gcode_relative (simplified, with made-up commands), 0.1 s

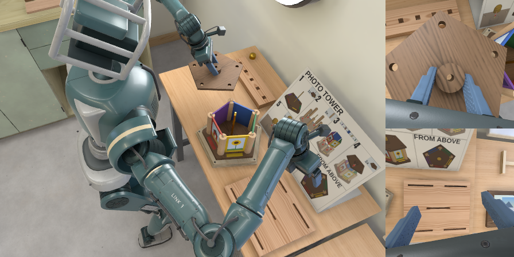R 445 -411 268, 34 -15 -93, 24 -94 24, 96. L 413 95 218, 41 -20 -89, -44 -90 0, 42. Base. Camera 24 -649 1052, 20 52 -83, 93 -38 -1

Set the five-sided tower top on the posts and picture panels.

T2 G91 G1 X-1.8 Y-24.8 Z6.8 A0.2 B0.1 C0.8 S31.6
